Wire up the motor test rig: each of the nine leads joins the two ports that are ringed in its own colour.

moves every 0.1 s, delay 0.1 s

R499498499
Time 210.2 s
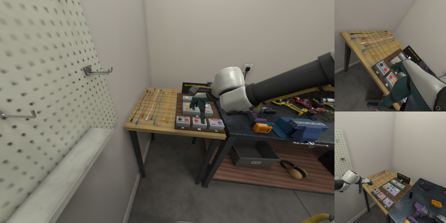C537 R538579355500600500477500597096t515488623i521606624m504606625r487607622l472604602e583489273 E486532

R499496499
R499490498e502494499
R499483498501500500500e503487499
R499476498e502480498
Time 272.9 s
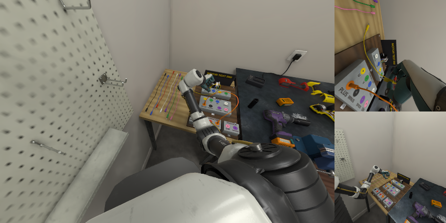C553 R575629392574565482525498597000t518536606i519556608m506545562r490543556l478542551e546616302 E478553

R505534504500504494500
R502526501501502497500t502514492i503487492
R500515499t502512493i503488493
R500506499t501508496i502492496
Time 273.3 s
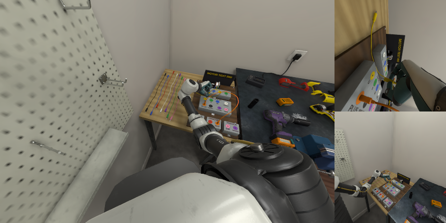C553 R577642393578559478531495595000t518536606i519556608m506545562r490543556l478542551e543616302 E478553

R500501499t501507496i502494496
hold
hold
hold
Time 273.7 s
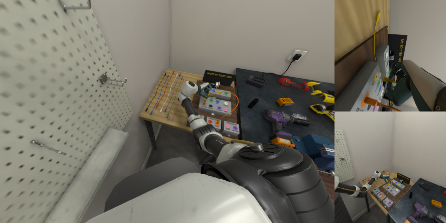C553 R577644393578559478531495595000t518535606i520556608m506545562r490543556l478542551e543616302 E478553

hold
R499501498502500499500
R499504497504500498500
R500505497
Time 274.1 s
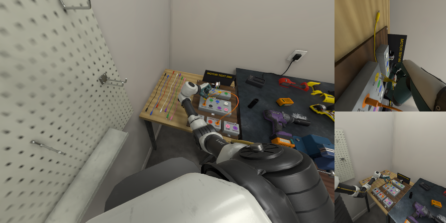C553 R577645393578559480531492595000t518535606i520556608m506545562r490543556l478542551e543617301 E478553

R500504498
R500503498
R499503499
R498502499
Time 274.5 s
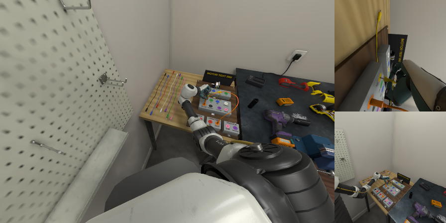C553 R577647393579559480531491595000t518536606i520556607m506545562r490543556l478542551e543617301 E478553

R496501499t502509495i500491495
R495501499t503511494i501489494
R495500500t502513493i502487493
R495499500t502511495i502489494
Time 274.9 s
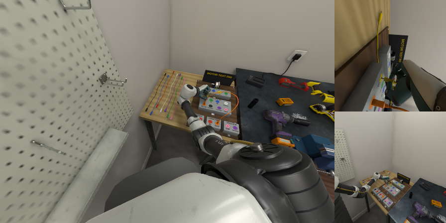C553 R576647394579559480531491595000t518536605i521557608m506545562r490543556l478542551e542617301 E478553

R494499500t502512493i501487491
Rt503514492i502485490
Rt502516491i501483488
Rt502515491i503485489
